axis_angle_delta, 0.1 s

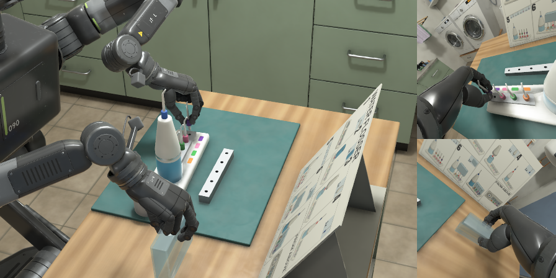R 603 -179 108, 0 0 -100, 98 19 0, 28, tips 16 24 124, 23 67 126, 7 66 125, -10 43 56, -22 42 51. L 438 177 85, 18 0 -98, -75 -64 -14, 4, tips 14 -38 124, 24 -56 125, 6 -58 126, -10 -43 56, -22 -42 50. Base. Camera 1083 -901 954, -39 70 -60, 89 45 -4

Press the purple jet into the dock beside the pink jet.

right position: 0.0 0.0 0.0; gripper: 1.3; thumb: 0.0 1.5 -0.3; index: 0.0 -0.8 -0.2; middle: -0.1 -0.7 -0.3; ring: 0.0 -0.1 0.0; little: 0.0 0.0 0.0
left position: 0.0 0.0 -0.3; rotation: -1.00 0.01 0.00 1.3; gripper: 0.0; thumb: 0.0 -1.6 -0.5; index: -0.1 0.7 -0.2; middle: 0.0 0.9 -0.4; ring: 0.0 0.0 0.0; little: 0.1 0.1 0.1
base: 0.0 0.0 0.0
